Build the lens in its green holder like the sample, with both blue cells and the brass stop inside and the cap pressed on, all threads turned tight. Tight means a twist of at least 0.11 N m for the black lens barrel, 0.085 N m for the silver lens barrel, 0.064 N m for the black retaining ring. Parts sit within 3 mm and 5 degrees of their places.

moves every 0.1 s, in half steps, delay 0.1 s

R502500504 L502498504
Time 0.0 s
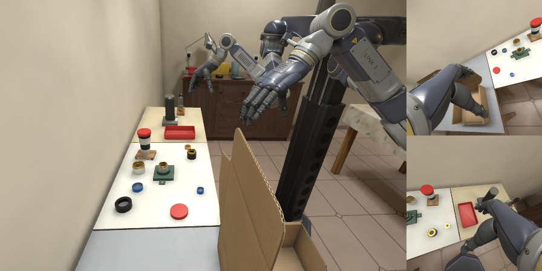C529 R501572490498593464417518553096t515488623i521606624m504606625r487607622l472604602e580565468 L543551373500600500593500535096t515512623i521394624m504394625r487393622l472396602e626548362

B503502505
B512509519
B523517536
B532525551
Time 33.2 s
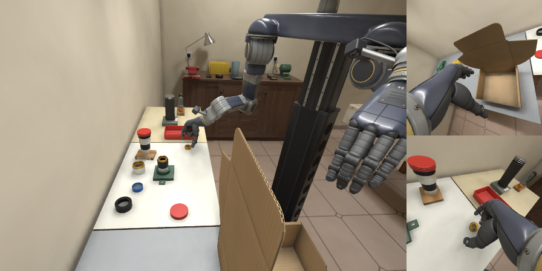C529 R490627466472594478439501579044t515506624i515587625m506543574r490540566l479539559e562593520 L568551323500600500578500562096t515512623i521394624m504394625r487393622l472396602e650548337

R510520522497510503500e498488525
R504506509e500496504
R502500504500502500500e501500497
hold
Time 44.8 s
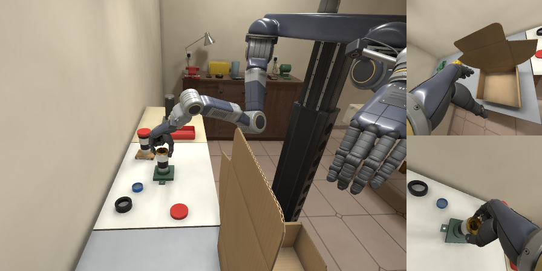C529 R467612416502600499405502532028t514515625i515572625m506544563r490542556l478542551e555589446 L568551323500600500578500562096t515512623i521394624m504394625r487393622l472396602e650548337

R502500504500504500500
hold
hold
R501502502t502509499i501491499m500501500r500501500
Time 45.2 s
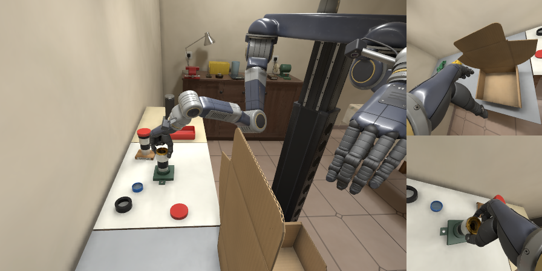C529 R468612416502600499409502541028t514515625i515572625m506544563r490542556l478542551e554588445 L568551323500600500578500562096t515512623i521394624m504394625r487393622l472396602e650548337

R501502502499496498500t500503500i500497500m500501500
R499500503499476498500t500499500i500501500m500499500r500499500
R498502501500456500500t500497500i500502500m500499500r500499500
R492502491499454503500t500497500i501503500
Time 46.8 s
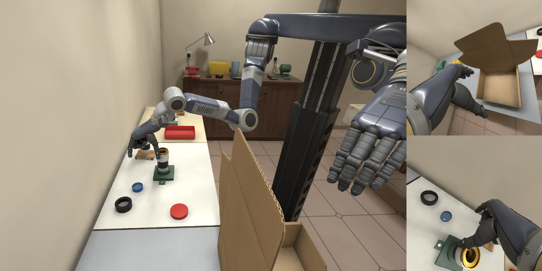C529 R452611411500600499400500492057t526498625i515597626m506543574r490540565l478539559e545587445 L568552322500600501578500562096t515512623i521394624m504394625r487393622l472396602e650548337

R503506547t484499499
R519506538t486492498
R531506526t492487498
R535502511t498487498
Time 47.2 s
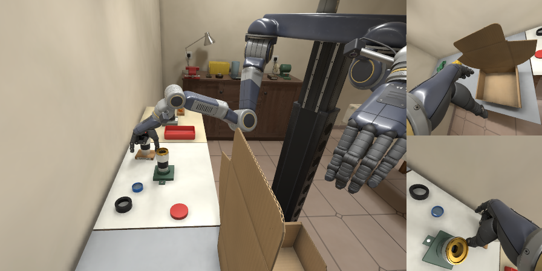C529 R454612420500600499400500492052t506503625i515597626m506543574r490540566l478539559e547590450 L568551323500600500578500562096t515512623i521394624m504394625r487393622l472396602e650548337

R535500500t502489498e524508509
R532500488t506492499e520504500
R525500478t509495500
R513500470t510499501
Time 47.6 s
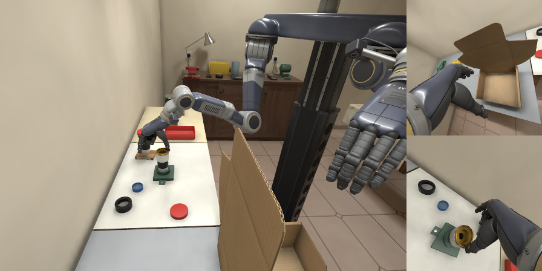C529 R460612418500600499400500492064t506491622i515597626m506543574r490540566l478539559e551591451 L568551323500600500578500562096t515512623i521394624m504394625r487393622l472396602e650548337

R501500467500500500500t510503502
R487500471t509507502
R475500478t506509502
R468500492t502511502
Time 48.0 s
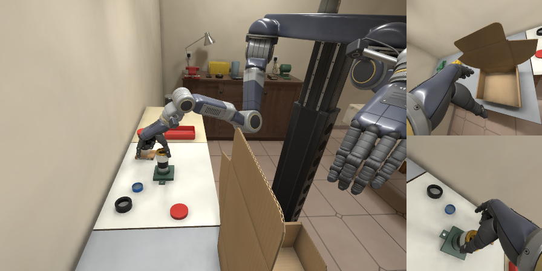C529 R459612411500600500400500491066t519489623i515597626m506543574r490540566l478539559e551589448 L568551323500600500578500562096t515512623i521394624m504394625r487393622l472396602e650548337

R467500504t498509502
R469500518t494508502
R473500529t491506501
R486502537t489503500
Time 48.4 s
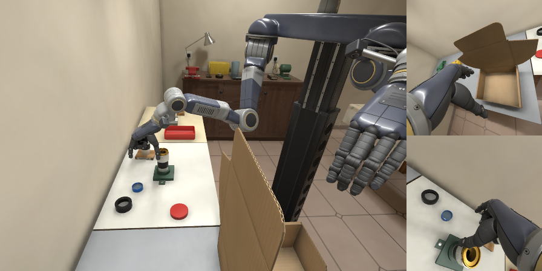C529 R452612412500600499400500492053t525502625i515597626m506543574r490540566l478539559e545587445 L568552323500600500578500562096t515512623i521394624m504394625r487393622l472396602e650548337

R497504543t487498499
R513504540t487492498
R525506533t490487498
R534504518t496485498
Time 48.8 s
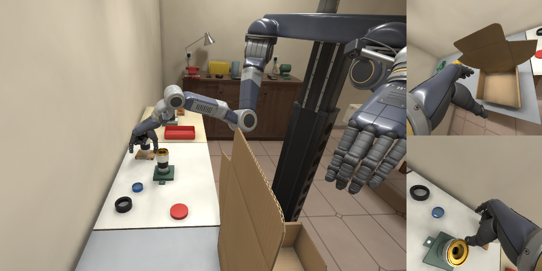C529 R452612419500600499400500492048t510507625i515597626m506543574r490540566l478539559e546588448 L568551323500600500578500562096t515512623i521394624m504394625r487393622l472396602e650548337

R537502504t501487498
R534500492t505490499
R527500482t508493500
R518500472t509498501
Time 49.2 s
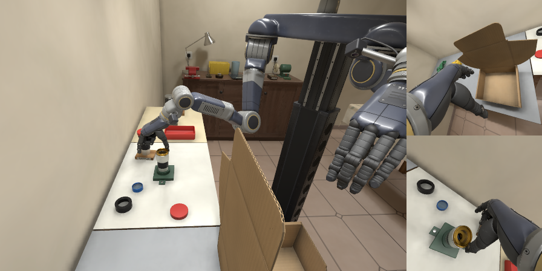C529 R459612419500600499400500491064t506491622i515597626m506543574r490540566l478539559e550591451 L568551323500600500578500562096t515512623i521394624m504394625r487393622l472396602e650548337

R508500468t509502501
R493500468t509506502
R480500474t506509502
R472498486t503510502
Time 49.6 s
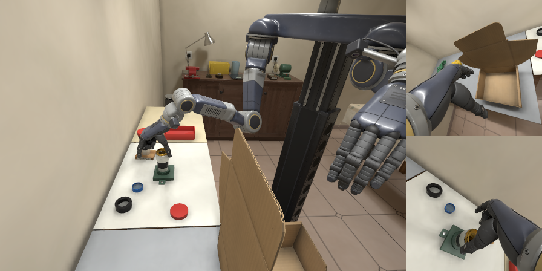C529 R459612411500600500400500491067t519488623i515597626m506543574r490540566l478539559e550589448 L568551323500600500578500562096t515512623i521394624m504394625r487393622l472396602e650548337

R467500499t499511502
R466500513t496509502
R471500524t493507501
R480502535t490504500e494496501
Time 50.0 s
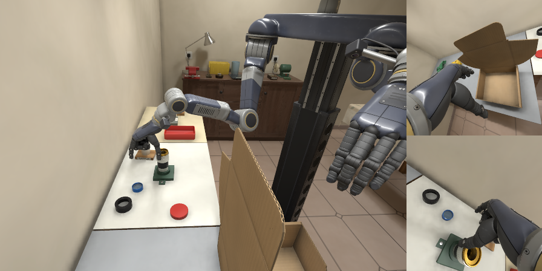C529 R453612410500600499400500492057t525498625i515597626m506543574r490540566l478539559e546587446 L568552323500600500578500562096t515512623i521394624m504394625r487393622l472396602e650548337

R490504542t488501500
R507504541t485495499
R521504537t489490499
R531504526t491485498
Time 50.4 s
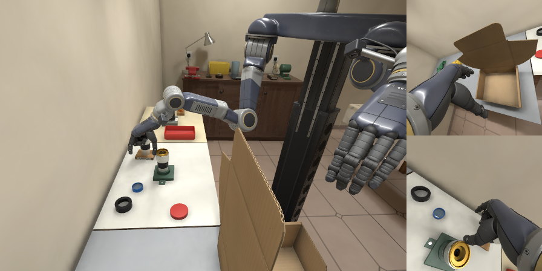C529 R451612418500600499400500492044t515511626i515597626m506543574r490540566l478539559e546587447 L568551323500600500578500562096t515512623i521394624m504394625r487393622l472396602e650548337

R538504516t495482497
R537500514t501484497
R531500517t505489498
R529502516t506498501
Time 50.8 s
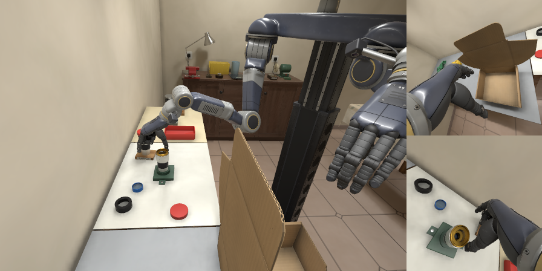C529 R459612421500600499400500491063t508492623i515597626m506543574r490540566l478539559e551591452 L568551323500600500578500562096t515512623i521394624m504394625r487393622l472396602e650548337

R526500510t506504502
R516498506t504506502
R506500504
Rt501502500
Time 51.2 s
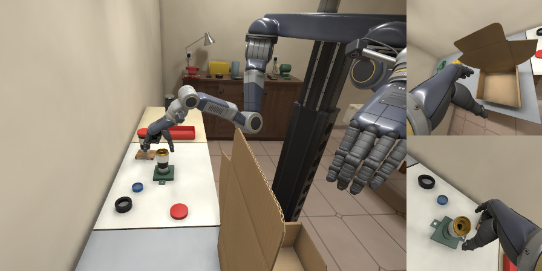C529 R463613423500600499400500492059t514496625i515597626m506543574r490540566l478539559e554594456 L568551323500600500578500562096t515512623i521394624m504394625r487393622l472396602e650548337

hold
R504500498t500503500i500497500
R521502478t500511500i500489500
R537502460t500511500
R527502471t500510500i500490500
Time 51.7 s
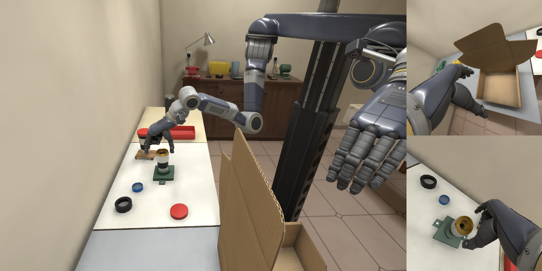C529 R466613419500600499400500492048t515503625i515589626m506543574r490540566l478539559e556594456 L568551323500600500578500562096t515512623i521394624m504394625r487393622l472396602e650548337

R509500492t500510500i500490500
R501500502500502500500t500510500i500490500
R499498503500504500500t500510500i500489500
R499498503500504500500t500509500i500494500
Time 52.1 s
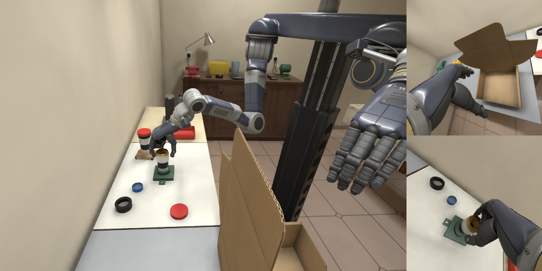C529 R469613416500600500400500492032t515514625i515578626m506543574r490540566l478539559e556594456 L568551323500600500578500562096t515512623i521394624m504394625r487393622l472396602e650548337

R501500502500504500500t500501500i500498500
R502500504t501508498i501488497m500500499r500500499
R500500504500506500500t502519496i502477494m500500497r500500497l500500497
R500500504500526500500t503527493i504469491l501500497
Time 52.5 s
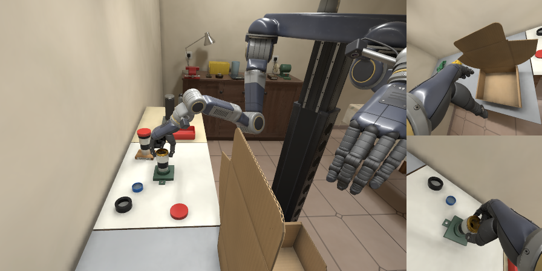C529 R469613416500600500400500495027t514517625i515576626m506543574r490540566l478539559e556594455 L568551323500600500578500562096t515512623i521394624m504394625r487393622l472396602e650548337

R502498504500546500500m500500497r500500497
R502498504500558500500t505528493i504470491m500500497r500500497l501501498
R502498504500566500500m500500497l501501498
R502498504500566500500m500500497r500500497l500500498e491466445
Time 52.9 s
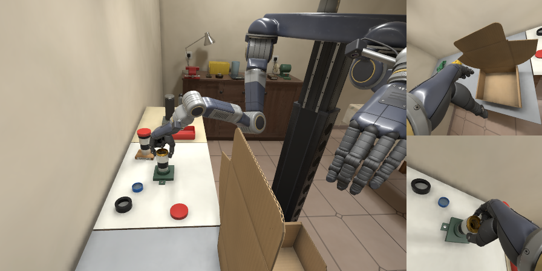C529 R468614416500600500405500531026t511518624i518574626m507543570r490540561l479540555e555589447 L568551323500600500578500562096t515512623i521394624m504394625r487393622l472396602e650548337

R502498504500558500500t510528493m500500497l500500498
R502498499500534500500m500500497r500501497l500500498
Rt513528493m500500497l500501498
hold
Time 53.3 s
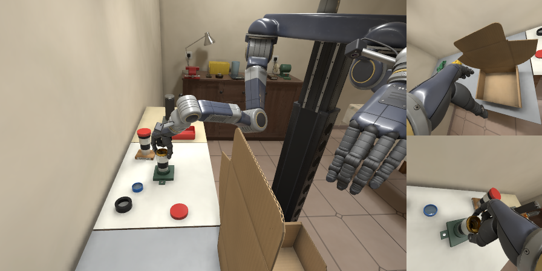C529 R468614416500600500420500560025t508519624i519573626m507543566r490540559l479540553e554585441 L568551323500600500578500562096t515512623i521394624m504394625r487393622l472396602e650548337

Rt515528493m500501498r500501498l500501499
Rt512521496i500476494r500501499
Rt504507500i499492499m500500501
R503498501499502498500t500499500i500501500r500499501l500499501
R502498504499504498500t500498500i500502500
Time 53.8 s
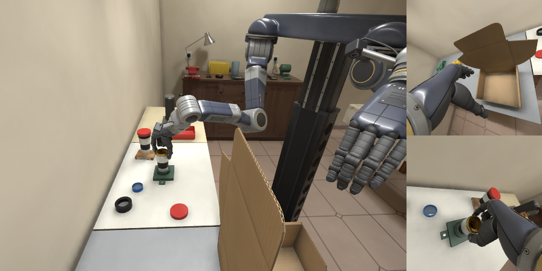C529 R468613416500600500420500561026t508518624i519575626m507544565r491541557l478541552e554585441 L568551323500600500578500562096t515512623i521394624m504394625r487393622l472396602e650548337

R502496504t500497500i500502500
R502474504t500496500i500503500
R498452501498498501500t503488500i499512500m500499504r500500503l501499502
R487444486495498504500t505486500i498516499m500500506r500499504l501498503
